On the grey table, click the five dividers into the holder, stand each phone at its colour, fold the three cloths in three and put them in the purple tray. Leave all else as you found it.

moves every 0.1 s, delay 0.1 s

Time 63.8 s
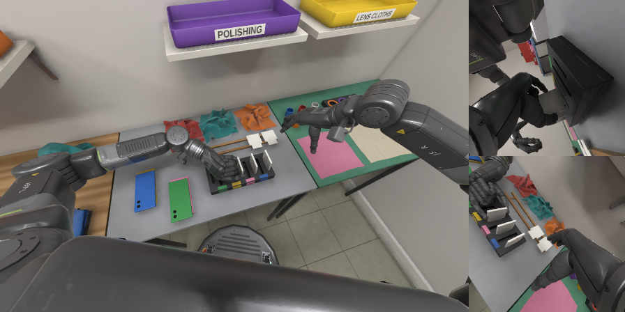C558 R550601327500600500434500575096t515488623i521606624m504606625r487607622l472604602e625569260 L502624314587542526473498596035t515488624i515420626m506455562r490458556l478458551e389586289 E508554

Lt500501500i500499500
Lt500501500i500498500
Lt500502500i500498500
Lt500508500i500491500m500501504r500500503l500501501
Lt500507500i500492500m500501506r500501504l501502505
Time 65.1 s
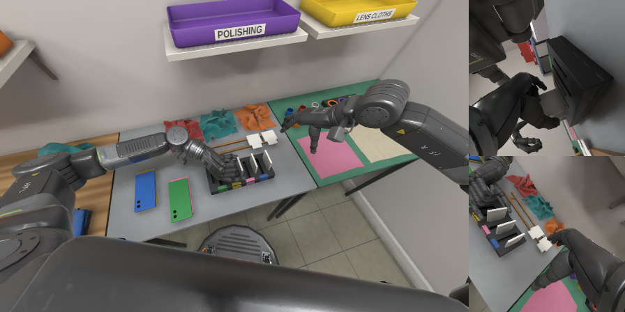C558 R550601327500600500434500575096t515488623i521606624m504606625r487607622l472604602e625569260 L502624314587542526473498596049t515497625i515410626m506456574r490460566l479460558e389586289 E508554

hold
L499498499t500498500i500502500
L498493499t500496500i500504500
L496487499
L495481498t500496500i500503500
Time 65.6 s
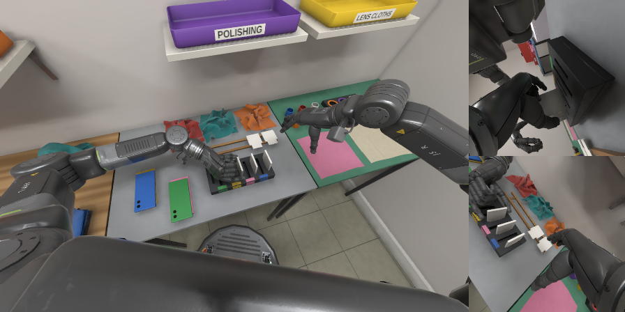C558 R550601327500600500434500575096t515488623i521606624m504606625r487607622l472604602e625570260 L502623313587542526473498596046t515495625i515412626m506456574r490460566l478460560e389586289 E508554

L494477498t500495500i500505500r500500499
L495477500498498501500t500499500i500501500e493486501
L498480503495496503500t500496500i500505500
L501487508492493504500t500501500i500499500
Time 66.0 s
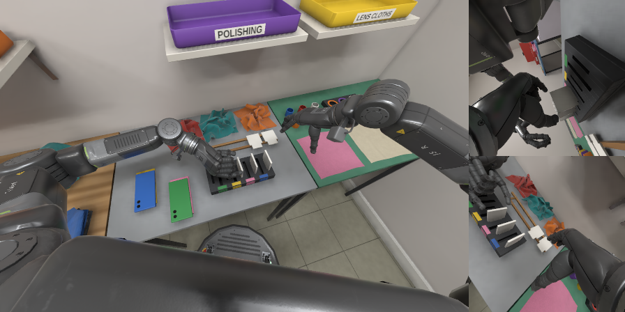C558 R550601327500600500434500575096t515488623i521606624m504606625r487607622l472604602e625570260 L499614314586544526471500596040t515491625i515416626m506456574r490460566l478460560e386580289 E508554

L505493511490492505500
L507497512489491506500
L507497513488490506500
L506497513488490506500
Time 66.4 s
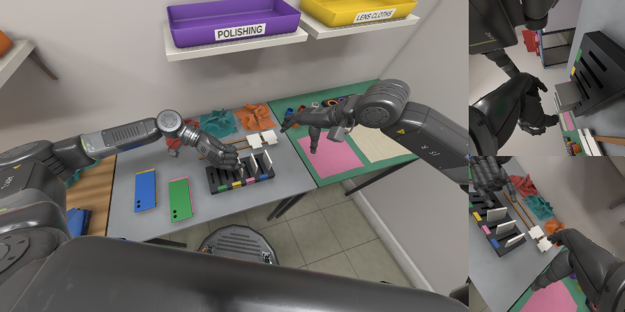C558 R550601327500600500434500575096t515488623i521606624m504606625r487607622l472604602e625569260 L501611318580553529461509591040t515491625i515416626m506456574r490460566l478460560e387578292 E508554

L507498513489490507500
L507498514489490507500
L507497514488490506500e509490513
L507497513488490506500
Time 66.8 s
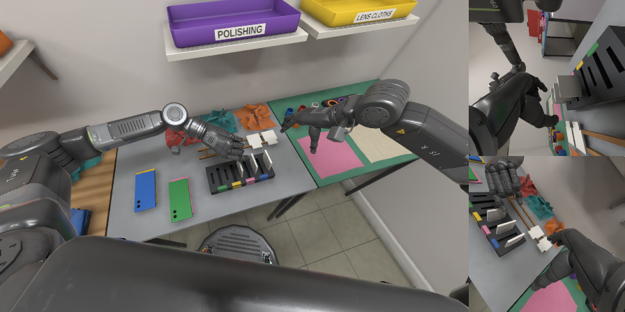C558 R550601327500600500434500575096t515488623i521606624m504606625r487607622l472604602e625570260 L504611325568568529444521580040t515491625i515416626m506456574r490460566l478460560e392575298 E508554

L507497513489490506500
L506497513489490506500
L506497514488490506500
L507498514488490507500
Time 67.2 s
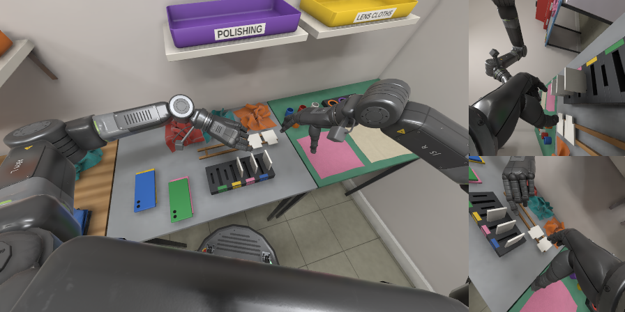C558 R550601327500600500434500575096t515488623i521606624m504606625r487607622l472604602e625569260 L506611330558577526433528569040t515491625i515416626m506456574r490460566l478460560e395572302 E508554

L507498513489491507500
L507498513488490506500
L506499513488490506500e513488511
L506502512489490506500
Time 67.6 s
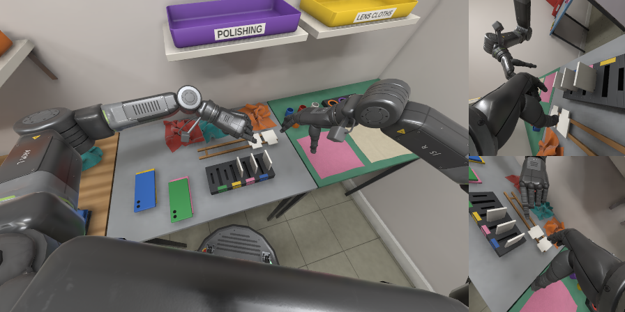C558 R550601327500600500434500575096t515488623i521606624m504606625r487607622l472604602e625569260 L509611336547586519421532552040t515491625i515416626m506456574r490460566l478460560e400568307 E508554

L506504511489490506500
L506506510488490506500
L506505510489490506500
L506506509489491507500
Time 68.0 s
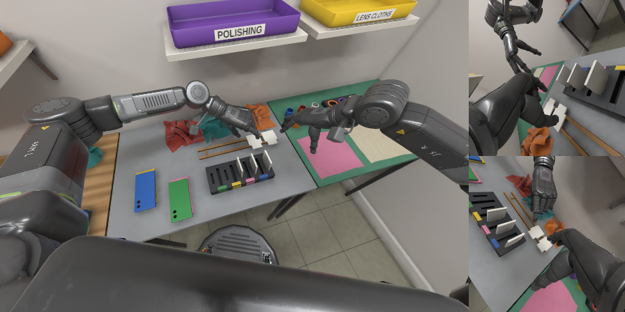C558 R550602327500600500434500575096t515488623i521606624m504606625r487607622l472604602e625569260 L511613341536593509411531534040t515491625i515416626m506456574r490460566l478460560e406565311 E508554

L506506510488491507500
L505507510488490506500
L505507510489490506500e516493508
L505506510489490506500
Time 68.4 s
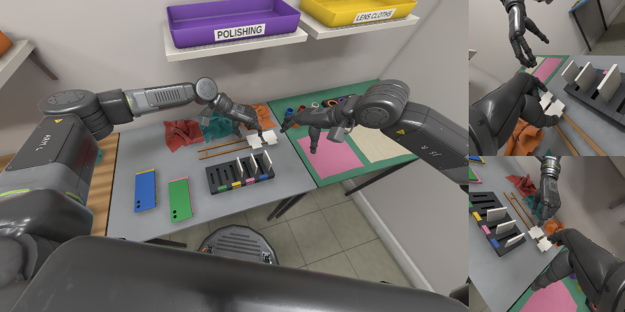C558 R550602327500600500434500575096t515488623i521606624m504606625r487607622l472604602e625569260 L513617345526596496405527516040t515491625i515416626m506456574r490460566l478460560e413563315 E508554

L506506510489490506500
L506507510488490507500
L505507510489490507500
L505506510489490506500
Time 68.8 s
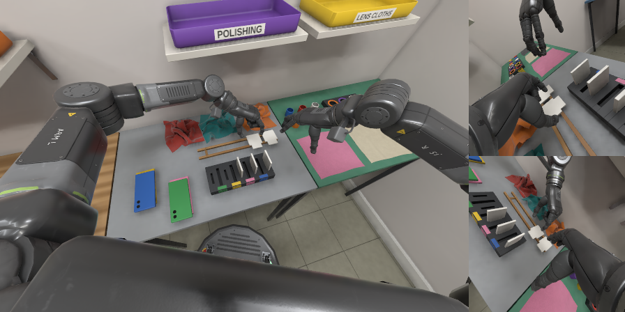C558 R550601327500600500434500575096t515488623i521606624m504606625r487607622l472604602e625569260 L516620349518597482402518497040t515491625i515416626m506456574r490460566l478460560e421561318 E508554

L505507510488490506500
L505509510489491506500
L504510509490492506500
L503513506492493504500
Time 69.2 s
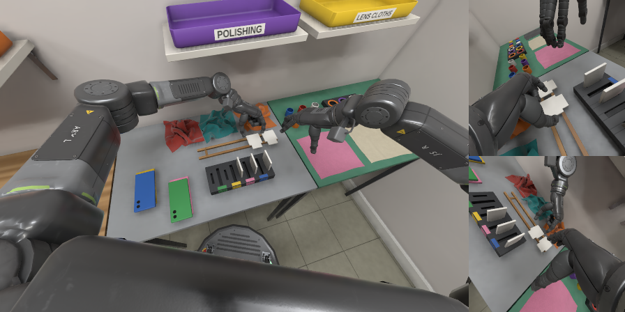C558 R550601327500600500434500575096t515488623i521606624m504606625r487607622l472604602e625569260 L518623353513594468402507481040t515491625i515416626m506456574r490460566l478460560e429561320 E508554

L501515504495495502500e513506501
L500516501498498501500
L500513500
L499510499
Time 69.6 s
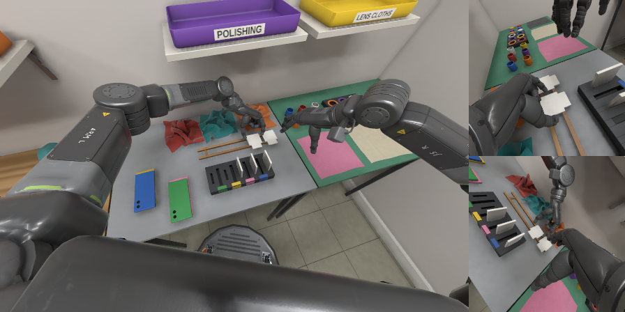C558 R550601327500600500434500575096t515488623i521606624m504606625r487607622l472604602e625569260 L519630355511591461404500474040t515491625i515416626m506456574r490460566l478460560e435564320 E508554

L499505500
L499504500
L499504499
L499503499
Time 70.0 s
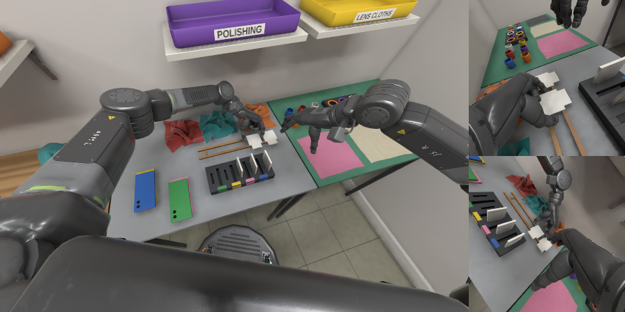C558 R550601326500600500434500575096t515488623i521606624m504606625r487607622l472604602e625569260 L519634355511591461404500474040t515491625i515416626m506456574r490460566l478460560e436567320 E508554

L500502499
hold
hold
L499499499
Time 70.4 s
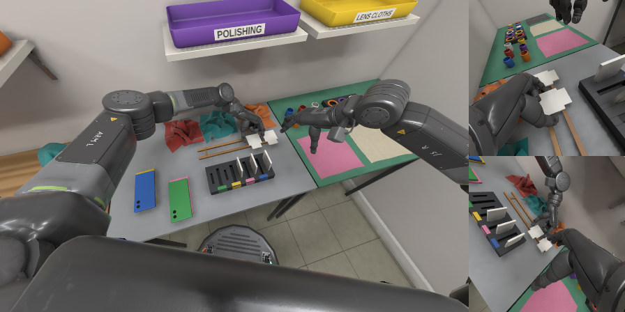C558 R550601327500600500434500575096t515488623i521606624m504606625r487607622l472604602e625569260 L519635355511591461404500474041t515491625i515415626m506456574r490460566l478460560e437568319 E508554

hold
Lt500498500i500502500
Lt500496500i500504500
L500499500
Lt500496500i500504500
hold
Lt500489499i501512499m500500498r500499498l501500498
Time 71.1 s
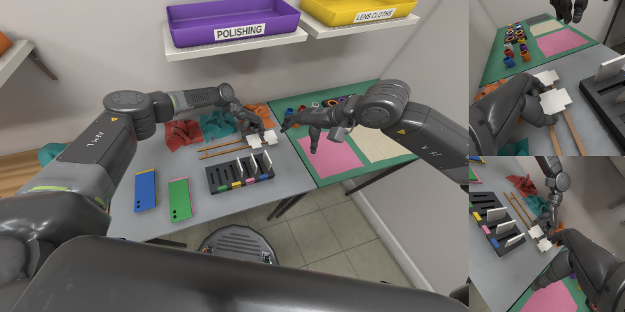C558 R550601327500600500434500575096t515488623i521606624m504606625r487607622l472604602e625569260 L519635355511591461404500474037t515489625i515418626m506456574r490460566l478460560e437568319 E508554

Lt501481497i502519497m500500497r500500497
Lt501479497i502521497m500500497r500500497l501500497
Lt502477496i502523496m500500497r500500497
Lm500500497r500500497l501500498
Lm500500497r500500497l500500498
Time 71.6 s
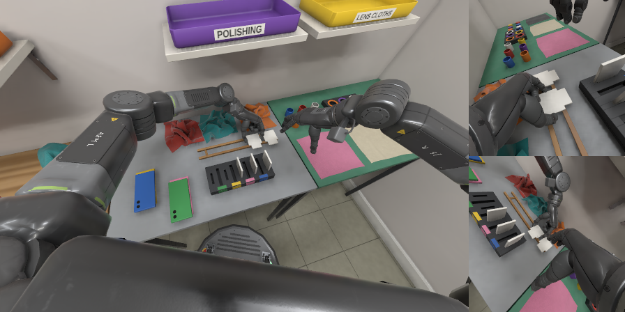C558 R550601327500600500434500575096t515488623i521606624m504606625r487607622l472604602e625569260 L519635355511591461404500474034t515487624i515420625m506456570r490460562l479460556e437568319 E508554

L500497499m500500497r500500497l500500498
L499493499
L499488499m500500497r500499497l500499498
L498483499501500500500
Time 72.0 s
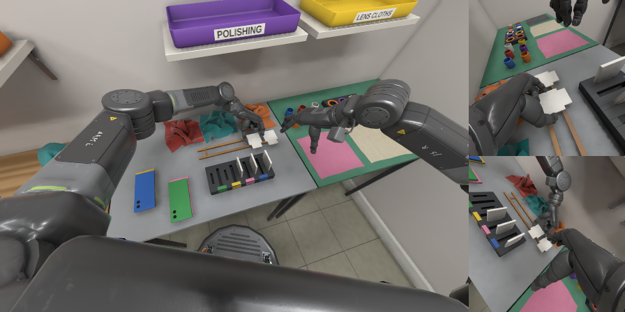C558 R550601326500600500434500575096t515488623i521606624m504606625r487607622l472604602e625569260 L519633355511591461404500474034t515487624i515420625m506456566r490460558l479460554e436566320 E508554

L498481498502501499500m500500497l500499498
L495482495504503498500
L491485492507506496500m500499498r500499499l500499499
L488488490510508494500e477494497
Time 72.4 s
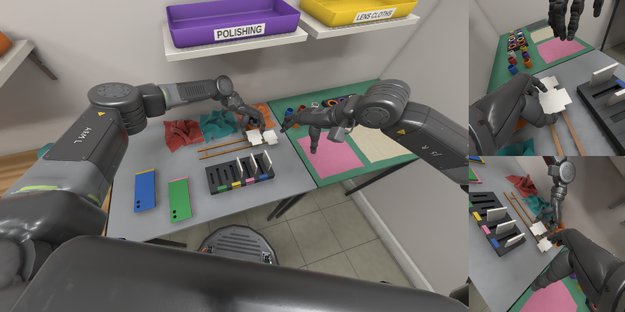C558 R550601326500600500434500575096t515488623i521606624m504606625r487607622l472604602e625569260 L518626354512593466402505478034t515487624i515420625m506456563r490459557l478459552e430563319 E508554

L487491489511509493500
L487492488512510493500r499498499l500500499
L487493488512510494500
L487493489512510494500
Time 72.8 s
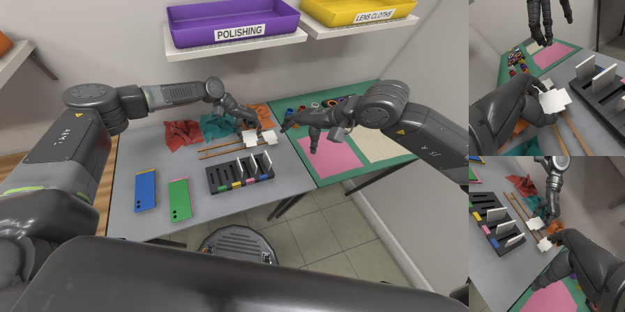C558 R550602327500600500434500575096t515488623i521606624m504606625r487607622l472604602e625569260 L514623350517596479402516492034t515487624i515420625m506455562r490457556l478458551e422562318 E508554

L486494488511510493500
L486493488511510493500
L486493488512510493500
L487494488512510493500
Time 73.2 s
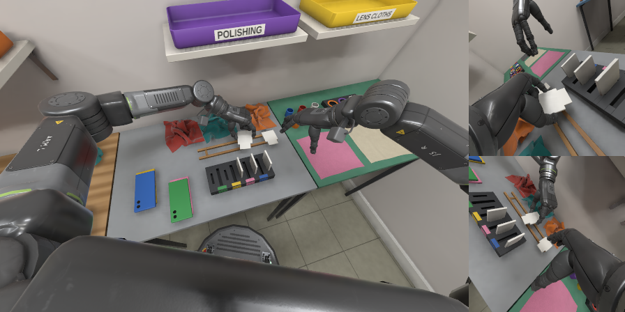C558 R550602327500600500434500575096t515488623i521606624m504606625r487607622l472604602e625570260 L508621346525597493404525510034t515487624i515420625m506455562r490457555l478458551e412564314 E508554

L487494489512510493500e480504489
L487493489512510493500
L486493489511510494500
L486494489511510494500
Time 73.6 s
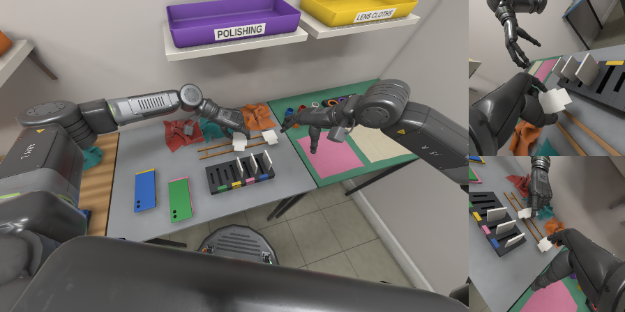C558 R550601327500600500434500575096t515488623i521606624m504606625r487607622l472604602e625569260 L503618342535594506410531530034t515487624i515420625m506455562r490457555l478458551e403566309 E508554

L486494489512510493500
L487494488512510493500
L487494489511510493500
L487494489512510493500
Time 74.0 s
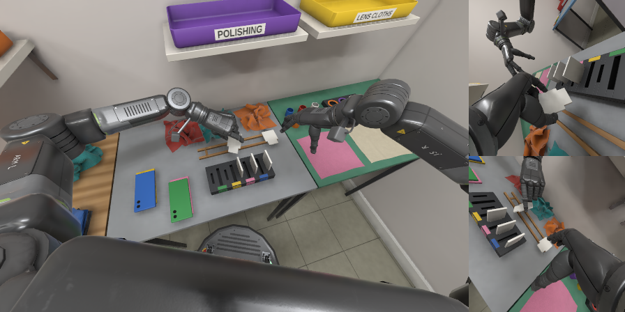C558 R550601327500600500434500575096t515488623i521606624m504606625r487607622l472604602e625569260 L497615338547586518420533550034t515487624i515420625m506455562r490457555l478458551e394570301 E508554

L487494489512509493500
L487494489512509494500
L486495489512510494500e488500488
L487495489512510493500
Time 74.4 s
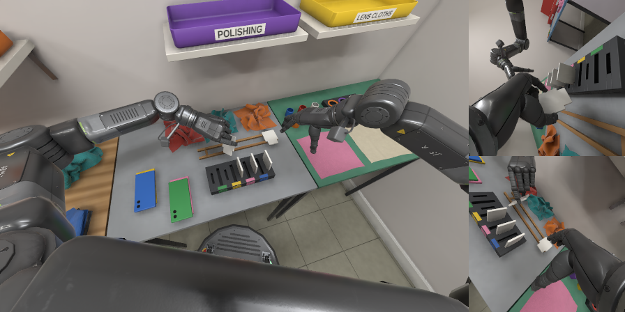C558 R550601327500600500434500575096t515488623i521606624m504606625r487607622l472604602e625569260 L492613334558577525432530567034t515487624i515420625m506455562r490457555l478458551e387571295 E508554

L488495488511510493500
L491496486511510493500
L494498484512510494500
L497500480512510494500
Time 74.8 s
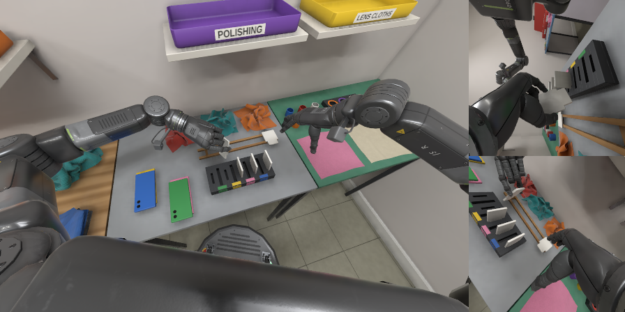C558 R550601327500600500434500575096t515488623i521606624m504606625r487607622l472604602e625569260 L488611328570566528445523581034t516487624i515420625m506455562r490457555l478458551e383573290 E508554

L499502477512510493500
L501502476512510493500t500478497
L502503476512510493500
L502503477512510493500
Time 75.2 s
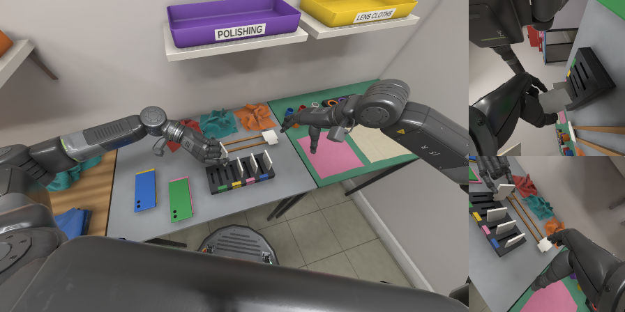C558 R550601327500600500434500575096t515488623i521606624m504606625r487607622l472604602e625569260 L488612320579555528458514590035t515487624i515420625m506455562r490457555l478458551e381575286 E508554

L501504478511510494500
L501506483509508495500
L501509488506505497500
L501510492504503498500e501510494
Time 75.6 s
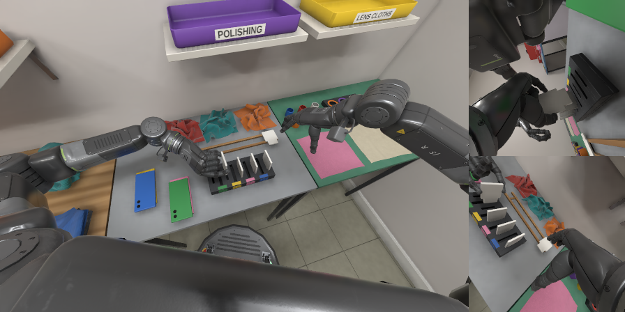C558 R550601327500600500434500575096t515488623i521606624m504606625r487607622l472604602e625569260 L489614312586543525471503596035t514487625i515420625m506455562r490457555l478458551e379578282 E508554

L500509496e502511495
L500506498
hold
hold
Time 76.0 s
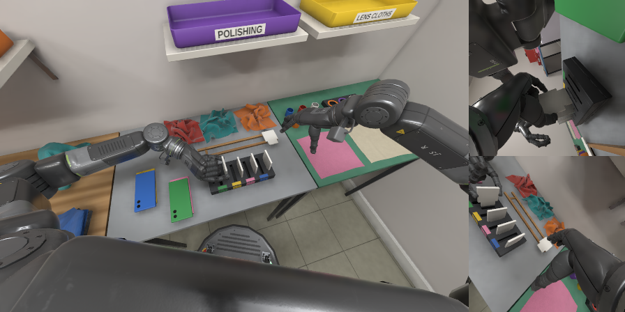C558 R550601327500600500434500575096t515488623i521606624m504606625r487607622l472604602e625570260 L489617310587542525472501596035t514487624i515420625m506455562r490457555l478458551e380581280 E508554

Lt502477496
hold
hold
L500499500
L501499500
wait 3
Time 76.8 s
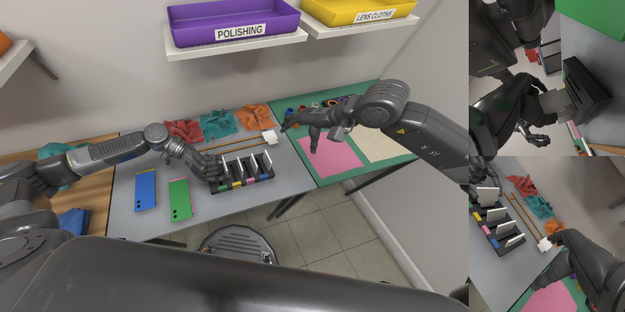C558 R550601327500600500434500575096t515488623i521606624m504606625r487607622l472604602e625569260 L489617310587542525472501596035t515487624i515420625m506455562r490457555l478458551e380581281 E508554

L500501500501500500500
L500502500502501501500
L500503500
L500503499
L500503499
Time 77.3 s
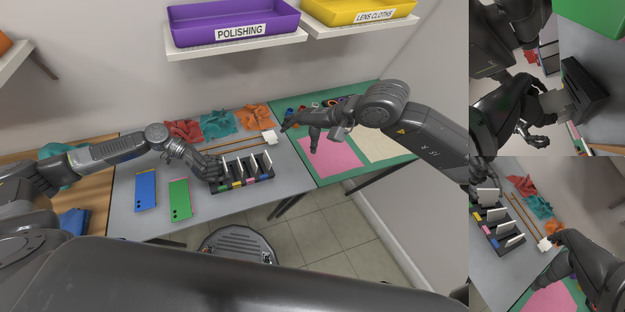C558 R550601327500600500434500575096t515488623i521606624m504606625r487607622l472604602e625569260 L489619310587542524473499596035t515487624i515420625m506455562r490457555l478458551e380582281 E508554

L500502499
L500503500
L500504500
L500504499
